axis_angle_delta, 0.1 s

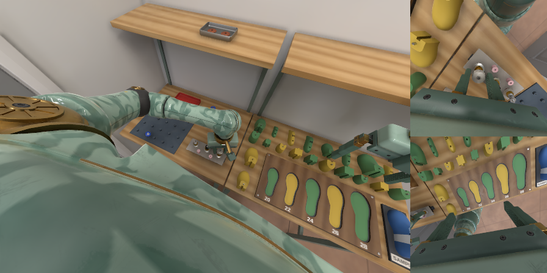R 405 -242 292, 0 0 -100, 0 -100 0, 110. L 343 117 81, 0 0 -100, -56 83 0, 35. Base. Head 32 59. Camera 94 36 631, 43 27 -86, 54 -84 0

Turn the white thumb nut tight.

right position: 0.0 0.0 0.0
left position: -0.1 0.0 0.0; rotation: 0.00 0.00 1.00 30.7
base: 0.0 0.0 0.0
